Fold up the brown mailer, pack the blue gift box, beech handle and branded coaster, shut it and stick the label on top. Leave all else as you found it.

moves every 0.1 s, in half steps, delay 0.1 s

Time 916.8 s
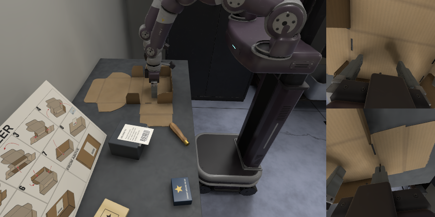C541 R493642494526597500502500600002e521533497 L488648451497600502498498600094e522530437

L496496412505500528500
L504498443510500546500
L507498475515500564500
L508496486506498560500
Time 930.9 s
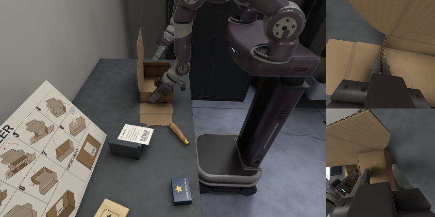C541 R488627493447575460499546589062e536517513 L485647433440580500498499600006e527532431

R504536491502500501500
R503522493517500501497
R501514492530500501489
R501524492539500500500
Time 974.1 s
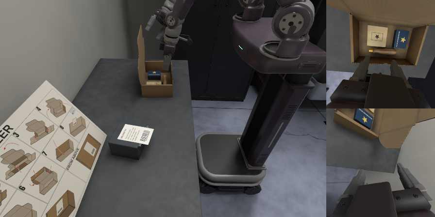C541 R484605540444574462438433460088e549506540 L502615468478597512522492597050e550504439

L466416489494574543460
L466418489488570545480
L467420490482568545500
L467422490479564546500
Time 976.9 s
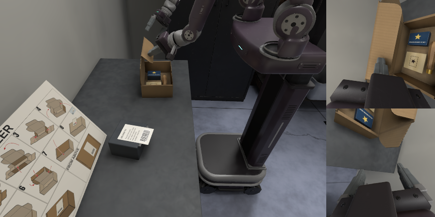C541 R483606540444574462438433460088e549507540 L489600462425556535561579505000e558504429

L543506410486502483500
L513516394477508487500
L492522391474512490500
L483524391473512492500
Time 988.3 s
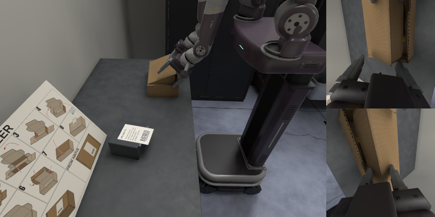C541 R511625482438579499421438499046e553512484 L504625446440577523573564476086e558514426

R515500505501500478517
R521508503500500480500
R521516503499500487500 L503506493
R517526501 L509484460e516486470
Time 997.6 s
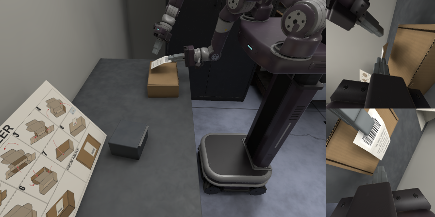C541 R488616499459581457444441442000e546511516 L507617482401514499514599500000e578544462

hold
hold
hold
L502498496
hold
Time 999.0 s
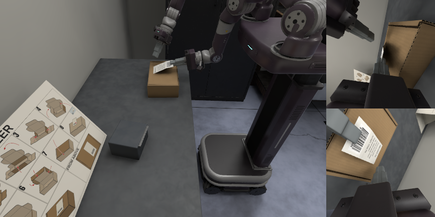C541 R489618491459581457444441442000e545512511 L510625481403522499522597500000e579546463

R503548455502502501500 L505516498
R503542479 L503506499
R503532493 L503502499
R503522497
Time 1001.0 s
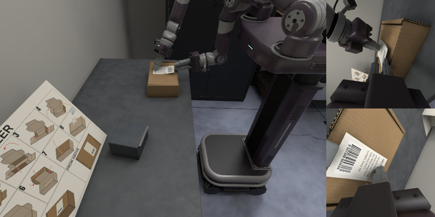C541 R489631481458581458444441442000e542522504 L518627481403525500525597500013e579545473

R503504499 L514484421499498497500
R505492498 L501484391
R509472500 L498482383501498498500
R529466500 L500478384501500494500
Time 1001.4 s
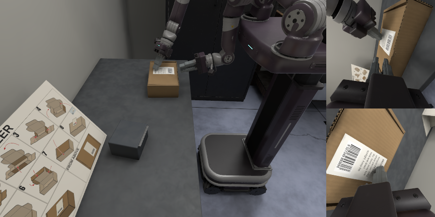C541 R489630481458581458443441442000e542522504 L522624467404528499528596500013e577539469

R560478499 L504476385499500487540
R558500498 L504474385499498482540
R529522498 L503472387500498480540
R507528499 L500472388501498478540
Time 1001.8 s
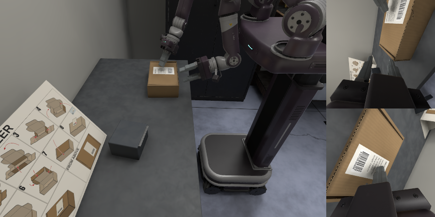C541 R498627481458581458443441442000e546516504 L522619443407537500537593500053e565531455

R500522500 L497474389502498477500
R500512500 L499476405500500480500
L502480428500500485500
R506490501 L502488457500500489500
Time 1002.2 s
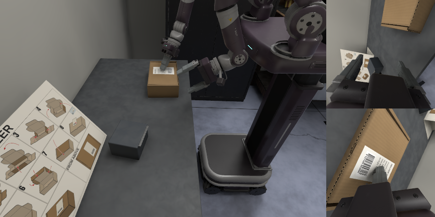C541 R498631481458581458443441442000e545520505 L522613418415553500553585500093e552515421

R509472500 L499494482
R526466501 Le492500499
R556480501
R556502501
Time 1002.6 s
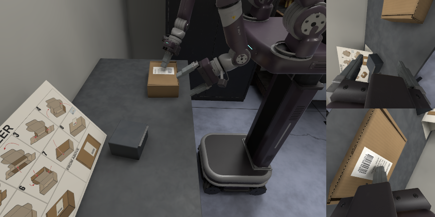C541 R501627481459581459443441442000e548515505 L521612414417556500556583500093e552513417

R529522500
R507528499
R501522498
R503512499
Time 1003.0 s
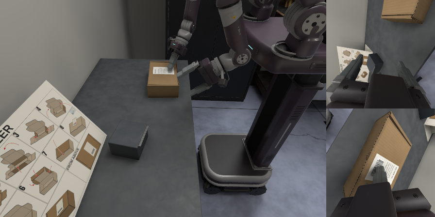C541 R508630481459581458443441442000e549517505 L521612414417556500556583500093e551513417

hold
R502488501
R502468501
R502446516499506502500
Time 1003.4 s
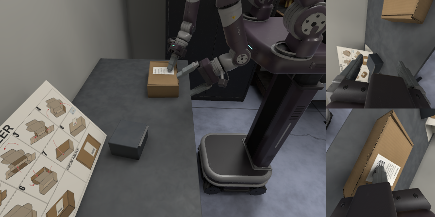C541 R508631481459581458443441442000e549518505 L521612414417556500556583500093e551514417

R506432540499516502500
R509440568500526504500
R511462593500534504540
R512478604500540504540
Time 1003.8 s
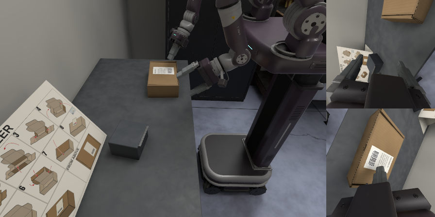C541 R509618490453580463438440449000e555506509 L521612414417556500556583500093e551514417

R512480609501542507540
R517480609500542509540
R525478606495542511540
R527476605493542515522
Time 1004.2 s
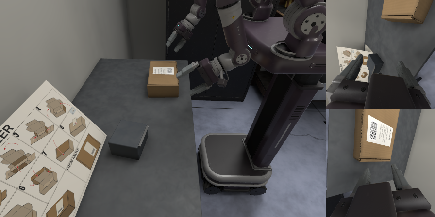C541 R513613516438576481429435473083e565503523 L521612414417556500556583500093e551514417

R529476605495542515500
R526480593496536514500
R519484570497526512500
R512490541499516506500
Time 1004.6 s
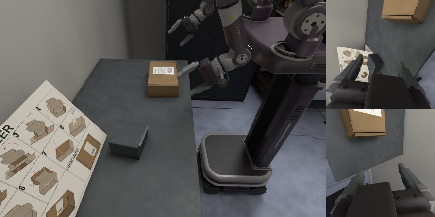C541 R519609536427568496432427496094e572502532 L521612414417556500556583500093e551514417

R505496518501508503500
R503498503
hold
hold
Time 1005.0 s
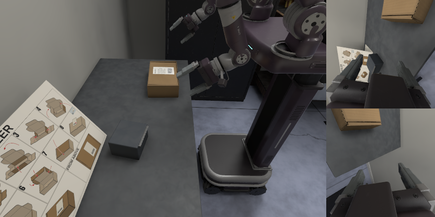C541 R519608540426567499433426499094e573502533 L521612414417556500556583500093e551514417

hold
hold
R502498496 L503500499
hold
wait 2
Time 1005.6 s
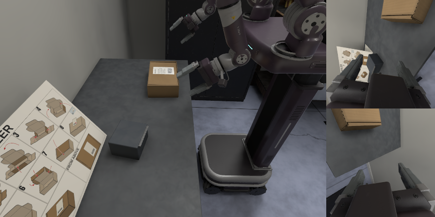C541 R519608540426567499433426499094e573502533 L521612414417556500556583500093e551514417

hold
hold
hold
hold
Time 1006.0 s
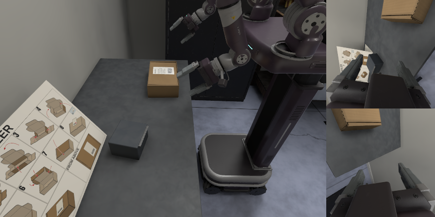C541 R519608540426567499433426499094e573502533 L521612414417556500556583500093e551514417

hold
hold
hold
hold
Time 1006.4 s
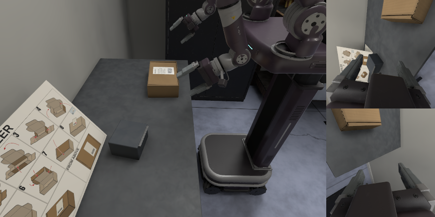C541 R519608540426567499433426499094e573502533 L521612414417556500556583500093e551514417

done
